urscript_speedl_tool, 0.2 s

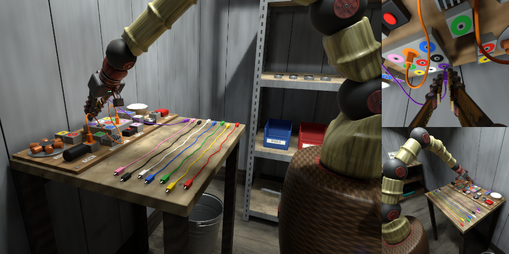R -336 225 841, -54 71 46, -68 -4 -73, 11. Base. Camera 310, 0 31 95, 100 0 0

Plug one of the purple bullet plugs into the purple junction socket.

speedl(in_tool([0.018, -0.006, 0.018, 0.00, 0.00, 0.00]), a=5)
rq_move(255)
set_base([0.000, 0.000, 0.00])
